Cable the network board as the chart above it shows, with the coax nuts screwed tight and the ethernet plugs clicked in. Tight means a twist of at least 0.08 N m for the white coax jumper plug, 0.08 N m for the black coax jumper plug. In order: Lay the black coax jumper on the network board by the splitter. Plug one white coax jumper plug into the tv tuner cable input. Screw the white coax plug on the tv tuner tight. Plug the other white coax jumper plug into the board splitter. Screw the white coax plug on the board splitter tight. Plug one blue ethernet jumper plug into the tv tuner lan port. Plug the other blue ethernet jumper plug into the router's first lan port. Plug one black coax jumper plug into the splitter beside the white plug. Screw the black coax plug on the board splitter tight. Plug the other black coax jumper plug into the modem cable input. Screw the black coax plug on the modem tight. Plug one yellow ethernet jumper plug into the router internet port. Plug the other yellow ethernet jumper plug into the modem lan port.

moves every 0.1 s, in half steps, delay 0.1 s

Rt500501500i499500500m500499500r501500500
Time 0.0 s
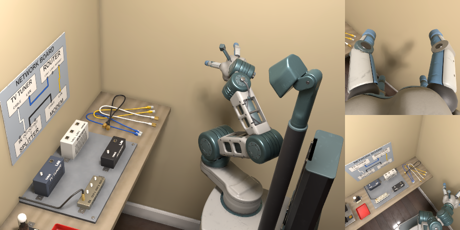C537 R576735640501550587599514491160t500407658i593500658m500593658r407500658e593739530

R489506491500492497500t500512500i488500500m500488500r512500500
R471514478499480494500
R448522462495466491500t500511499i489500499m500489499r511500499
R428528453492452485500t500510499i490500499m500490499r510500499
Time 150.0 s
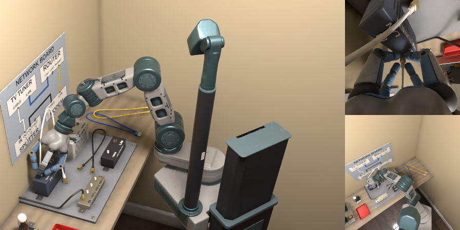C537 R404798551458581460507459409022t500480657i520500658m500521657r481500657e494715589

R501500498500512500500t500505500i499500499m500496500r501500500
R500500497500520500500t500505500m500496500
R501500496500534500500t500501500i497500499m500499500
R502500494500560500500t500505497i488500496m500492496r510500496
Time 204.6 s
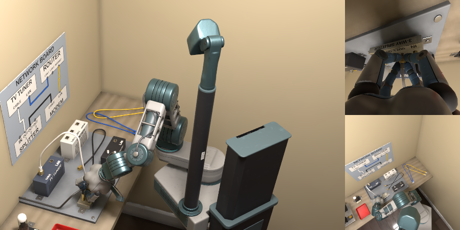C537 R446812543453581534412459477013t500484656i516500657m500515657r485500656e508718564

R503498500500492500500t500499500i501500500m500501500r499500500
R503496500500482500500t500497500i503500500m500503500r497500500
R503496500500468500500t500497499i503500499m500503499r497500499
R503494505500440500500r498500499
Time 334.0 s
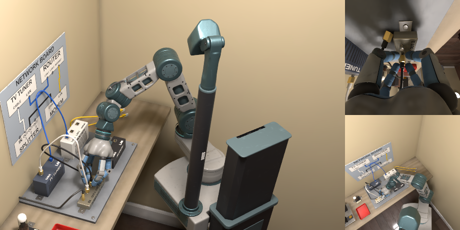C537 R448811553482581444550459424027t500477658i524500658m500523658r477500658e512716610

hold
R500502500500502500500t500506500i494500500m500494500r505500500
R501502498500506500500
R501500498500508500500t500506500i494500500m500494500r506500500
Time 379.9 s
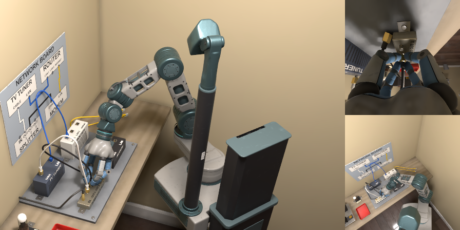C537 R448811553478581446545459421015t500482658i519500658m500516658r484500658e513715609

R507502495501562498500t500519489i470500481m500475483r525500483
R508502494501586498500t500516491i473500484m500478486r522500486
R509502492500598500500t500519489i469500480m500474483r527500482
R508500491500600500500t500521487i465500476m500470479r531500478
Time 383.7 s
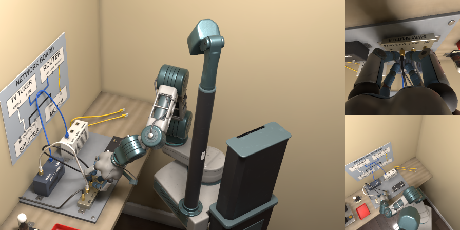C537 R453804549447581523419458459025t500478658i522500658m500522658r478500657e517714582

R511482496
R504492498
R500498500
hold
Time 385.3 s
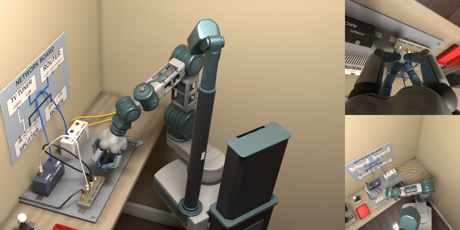C537 R456796561467594491445473421018t500480657i518500656m500518656r482500656e530710610

R464494537491450480500
R462500536490446481500
R462504536488442483500
R463512535487440487500
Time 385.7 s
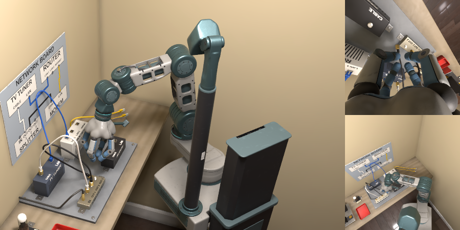C537 R450794568488597477473474407022t500479658i520500657m500520657r480500657e521712609

R467520527488440490500
R474534509489450488500
R480548493492464488500
R487546484495480493500
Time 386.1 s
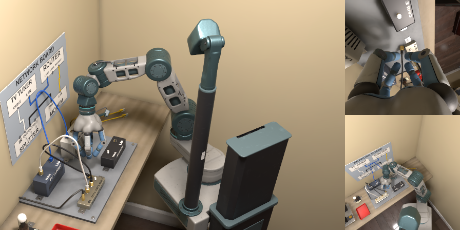C537 R443798574509594468510467406022t500479658i520500657m500520657r480500657e501719611

R494532485
R501516490
R501506496500500500500
R500502497
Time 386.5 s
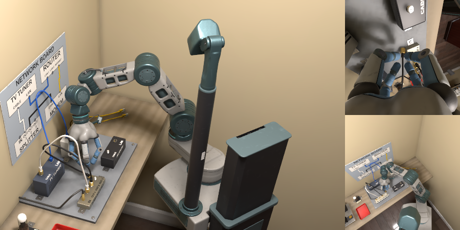C537 R441805571515593467518465408022t500479658i520500657m500520657r480500657e494722609

hold
hold
hold
R505518494t500499500i502500500m500502500r498500500
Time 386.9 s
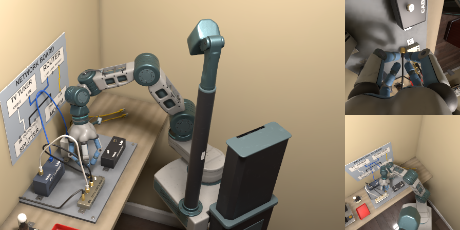C537 R441806571515593467518465408022t500479658i520500657m500520657r480500657e493723609

R509536489
R506536487500500497500m500501500
R502526488
R499516489500500500500
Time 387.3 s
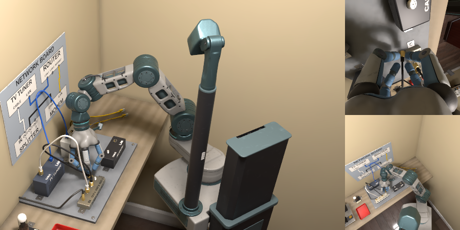C537 R443812569516593467518464408025t500478658i522500657m500522657r478500657e493724608

R499508492
R499502494
hold
hold
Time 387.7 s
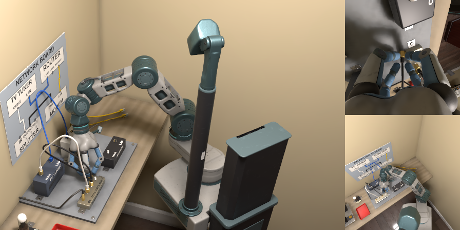C537 R442814567516593467518465408025t500478658i522500657m500522657r478500657e492724607

hold
Rt500508500i493500500m500489496r511500497
hold
Rm500489497r511500497
Ri496500500m500489496r511500496
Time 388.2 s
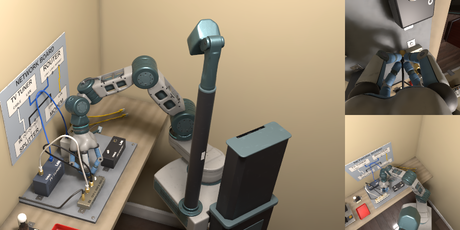C537 R442814567516593467518465408012t500485658i517500657m500516656r484500656e492724607

Rm500489496r511500496
Rm500488495r512500495
Rm500488494r512500494
Rm500487494r513500494
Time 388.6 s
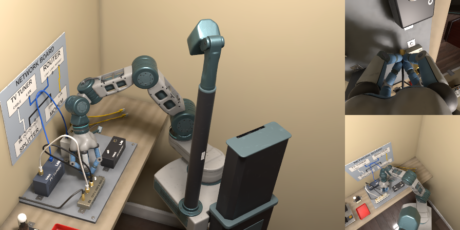C537 R442814567516593467518465408008t500486658i514500657m500513656r486500656e492724607

hold
hold
R499496502m500487493r513500493
R500492503m500486493r514500493
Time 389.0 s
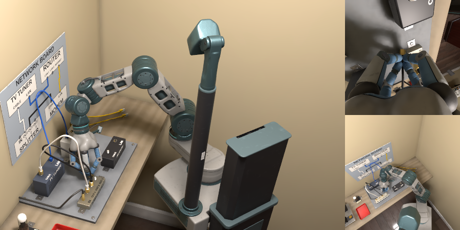C537 R442814567516593467518465408008t500486658i514500657m500513656r487500656e492724607

R500486503
R502480504
R503474505m500486492r514500492
R503472505
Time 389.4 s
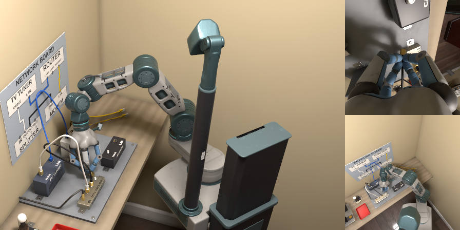C537 R442811568515593467518465408008t500486658i514500657m500513656r487500657e493724608

R502480504
hold
hold
hold
hold
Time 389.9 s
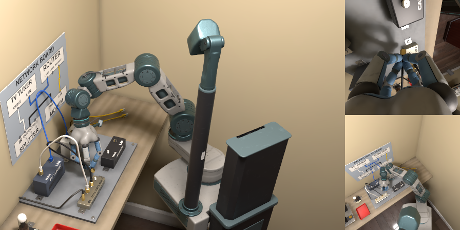C537 R443807569516593467518465408007t500486658i514500657m500513656r487500656e494722608

R505484504492498509500
R511468509486498520500
R522452521478496529500
R525444529473494535500
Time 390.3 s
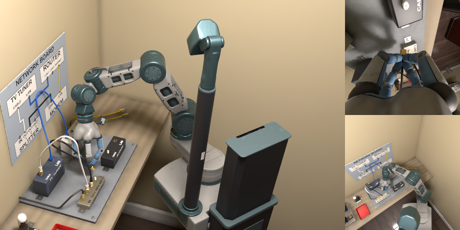C537 R444804569510592463521462410007t500486658i514500657m500513656r487500656e499720611

R534448541471492538500
R543458554471492538500
R553472568471494538500
R557486579472496537500
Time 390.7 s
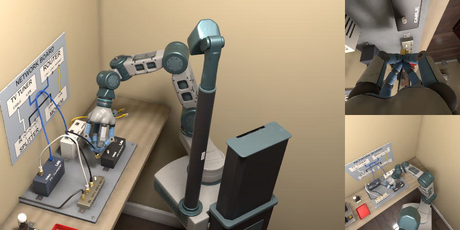C537 R450793577488583445537452420007t500486658i514500657m500512656r487500656e520715621

R552504575477498530500
R538520563482498524500
R516530537491498514500
R502530517496500505500
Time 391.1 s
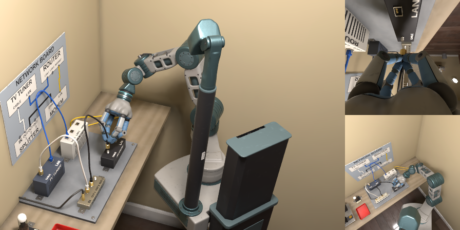C537 R460794593470566431551450430007t500486658i514500657m500512656r487500656e534715630

R496520502
R497508500
R500502500
hold
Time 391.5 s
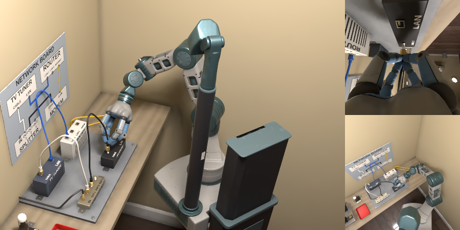C537 R460797594470565430552450431007t500486658i514500657m500512656r487500656e532716632

hold
R500502500508500496500
R498504499512500495500
R500504497511500496500
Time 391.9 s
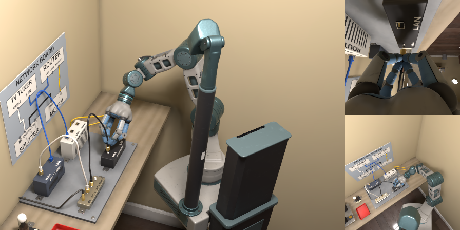C537 R460798594471568433551452429007t500486658i514500657m500512656r487500656e532716631

R500504500
R500504500
R500504500
R500504500
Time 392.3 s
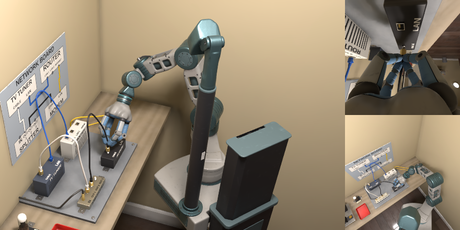C537 R460799594472571435550454427007t500486658i514500657m500512656r487500656e533715630

R500504500
R500504500
R500504500m500485492
R500504500
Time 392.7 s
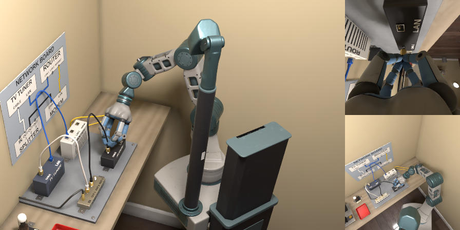C537 R460799594472571435550454427007t500486658i514500657m500512656r487500656e532715630

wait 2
R500502500t500491500i509500500m500512501r488500501
R500500500m500514501r486500501
Rm500514501r486500501
Rm500508501r493500501
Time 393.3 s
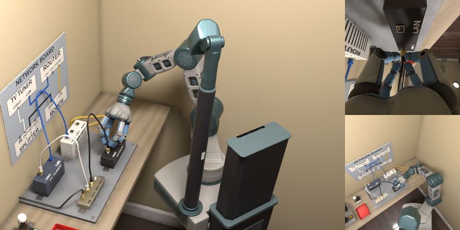C537 R460799594472571435550454427024t500479658i521500657m500522657r478500657e532716630

Rm500500501r500500501
R500500500500498500500m500497500r503500500
R500504497504496498500
R498508496509492495500
